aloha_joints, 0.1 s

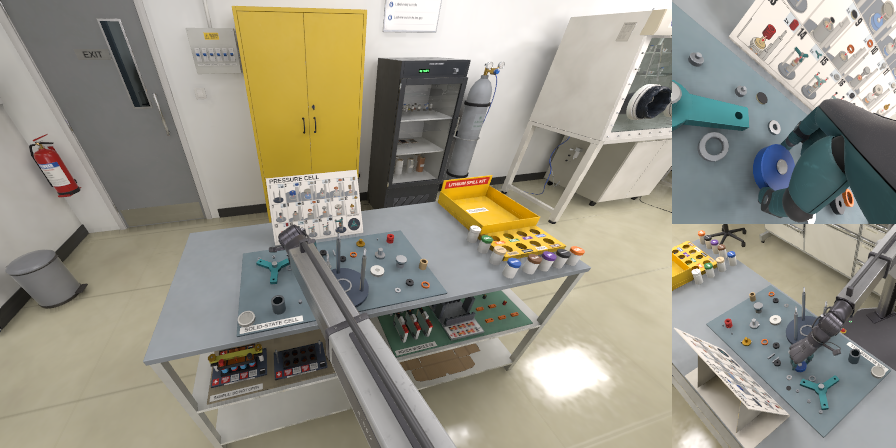R joints -28 88 267 -27 -60 31, 819 340 37, 1 -18 -98, 100 4 0, 25, tips 15 14 122, 15 75 123, 6 33 80, -8 30 73, -17 31 64. Torso joints 609. Base. Camera 43 178 757, 82 4 -57, 5 -100 0
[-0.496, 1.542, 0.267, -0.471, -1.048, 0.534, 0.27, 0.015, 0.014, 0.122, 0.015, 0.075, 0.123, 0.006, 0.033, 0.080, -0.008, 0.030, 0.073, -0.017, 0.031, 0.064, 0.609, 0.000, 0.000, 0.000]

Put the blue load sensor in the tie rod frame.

[-0.478, 1.594, 0.248, -0.414, -1.058, 0.416, 0.11, 0.016, 0.030, 0.119, 0.017, 0.059, 0.121, 0.006, 0.032, 0.076, -0.008, 0.029, 0.069, -0.016, 0.030, 0.060, 0.609, 0.000, 0.000, 0.000]
